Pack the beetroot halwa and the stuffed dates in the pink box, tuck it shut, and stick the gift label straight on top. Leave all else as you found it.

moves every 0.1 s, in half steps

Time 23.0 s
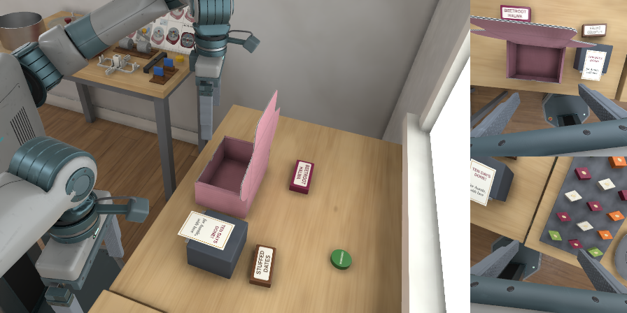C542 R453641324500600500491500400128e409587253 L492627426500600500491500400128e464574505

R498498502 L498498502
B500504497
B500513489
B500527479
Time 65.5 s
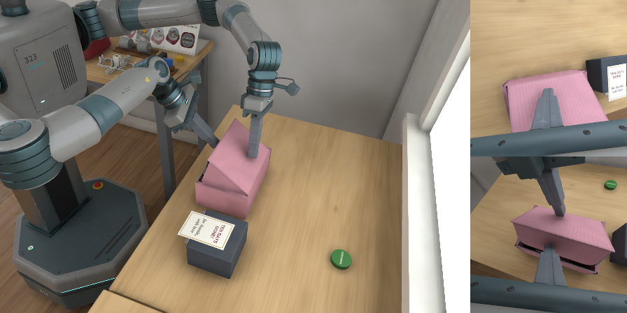C542 R496660443559581503486514402000e414605367 L520662434496596472467473410000e490595532

R495518503 L489508504
R493518503500500500500 L487510505
R487516505 L487510505
R478508507 L489510504
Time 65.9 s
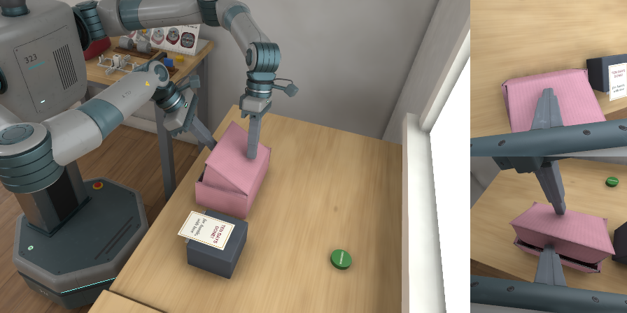C542 R495663443558581503486514402000e414607367 L519663435496596472467473410000e490595532

R468502507498500500500e497496497 L491510502
R460494503494498499500e493486494 L491510502
R451492481480494496528e486476489 L489514504
R442490446461486491500e476468480 L489516504
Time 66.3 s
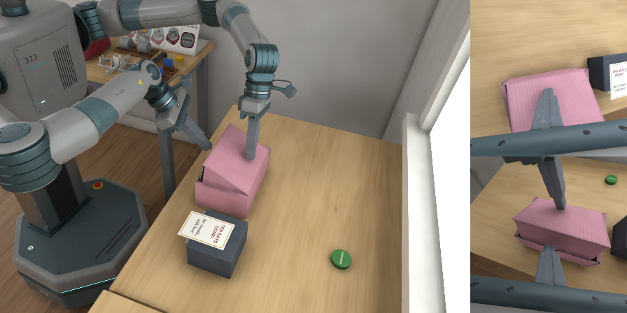C542 R489663444559581501487511401002e413605366 L519664435496596472467473410000e490595533

R437492408439480486500e465458472 L489518504
R433490378422474483500e456454466 L491518504
R433490362412470480500e450452466 L491520502
R434488356408470479500e446466459 L491520502
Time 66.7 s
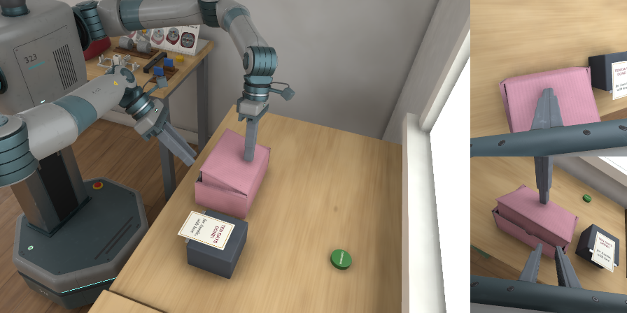C542 R479662427567571480500473404028e406598361 L518666435496596472467473410000e490596534

R439492359406470479500e449478462 L491520502
R449500370404470479500e459498464 L493520503
R463512383402468478500e473516475 L493518503
R476524398402468478500e476556470 L496516501
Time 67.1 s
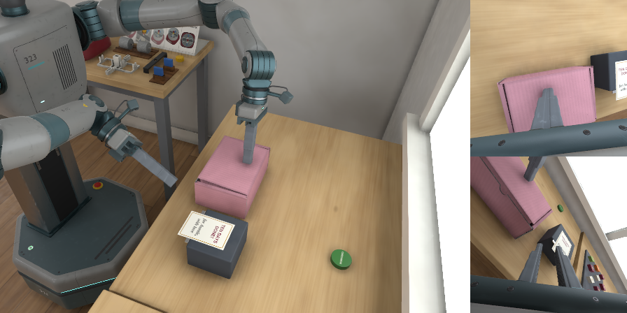C542 R470662404580546462509428432028e398596355 L517669435496596473467473410000e491598534

R489534413404468479500e474586468
R500542426407470477500e463614457 L496508501
R513540441418474480500e458608460
R527534455436480484500e458592466
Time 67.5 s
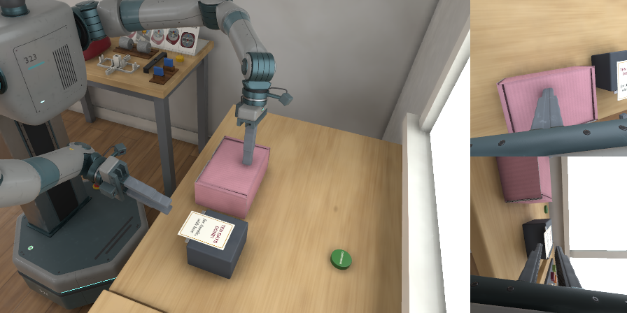C542 R470669391591515461506402479028e393611349 L517670435496596473467473410000e491598534

R534524469457486488500e466562478 Le499506494
R535514481477490495500e478540487 Le499504494
R527506488488496497500e487522493
R515502495496498499500
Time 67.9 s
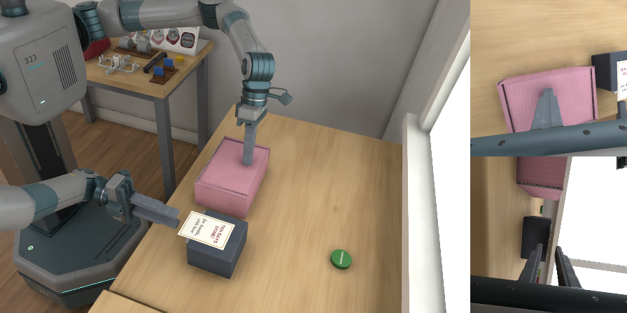C542 R475672386594503465503400498028e388620346 L517670435496596473467473410000e491598534

hold
hold
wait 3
R502498502
hold
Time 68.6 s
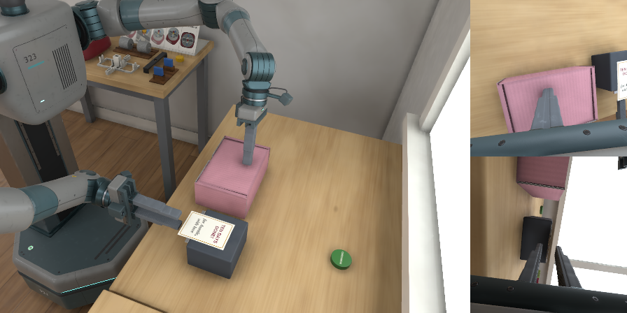C542 R476673386594503465502400499028e388620346 L517670435496596473467473410000e491597534

hold
hold
R500498502
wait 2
R504498501 L498498498500500500500
R509498498e493512496 L499488494498500498500
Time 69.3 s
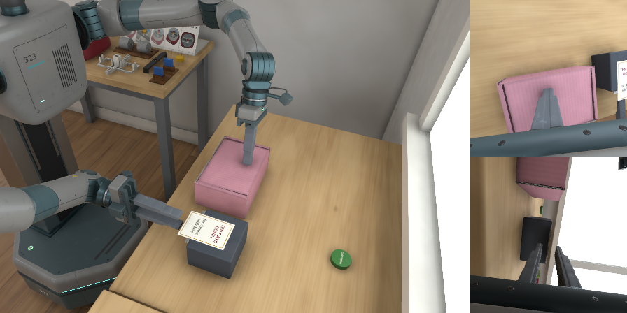C542 R476672386594503465502400499028e388620346 L517670435496596473467473410000e491597534

R518498494e491516496 L503472486499498496500
R523498491e485520493 L508456481497498493500
R525494489498500498500e491516496 L509444479498496491500
R522494493e493514496 L511440480496496491500
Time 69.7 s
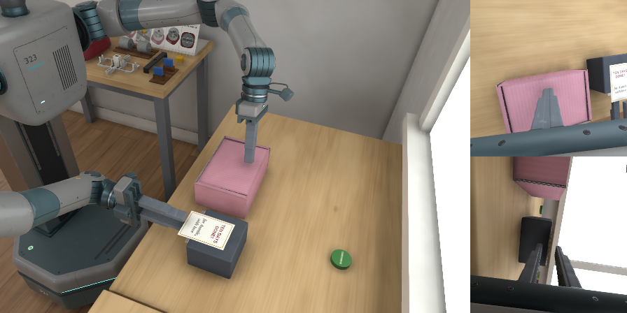C542 R479673385594503465503400499028e386623345 L518665433498596472467473410000e490594532

R515498497e491520496 L509444479496498491500
R508498500500500500472e487518493 L508452483497498493500
Re485520493 L507466489
Re487520495 L503480495498498498500
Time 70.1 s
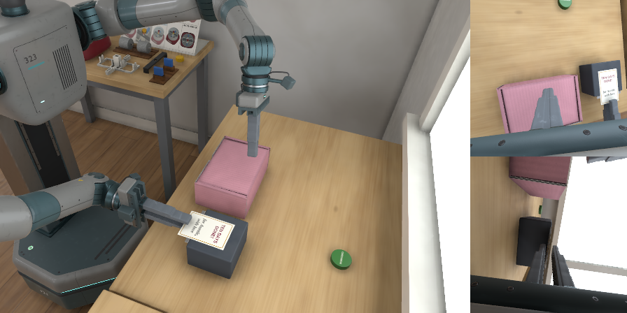C542 R482672384594502465502400499000e385626345 L520656429503596471467473409000e488590530

Re487522495
R498496502e483518492
R495480503
R495462503
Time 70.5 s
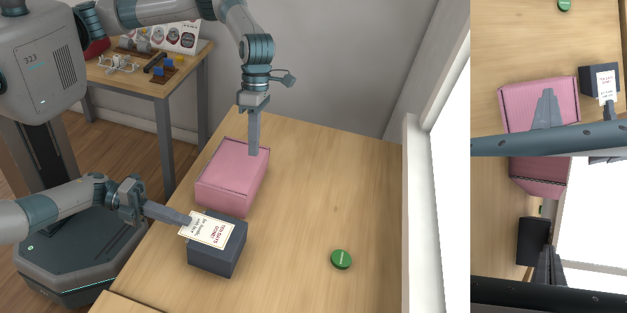C542 R482672384594502465502400499000e382628344 L520656429504595470468473409000e488590530

R496440509
R498428520
R508436547e534468514
R518450574e565480531 L500498502
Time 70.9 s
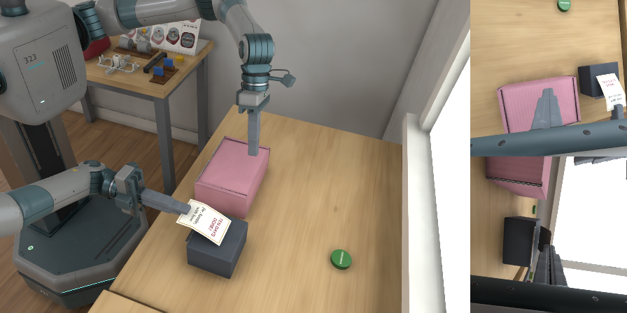C542 R482662386594502465502400499000e382624343 L520655429504595470468473409000e488590530

R532472605e603500560
R540486626498500500500e620518578
R544494641e629528594
R545498645e628526606
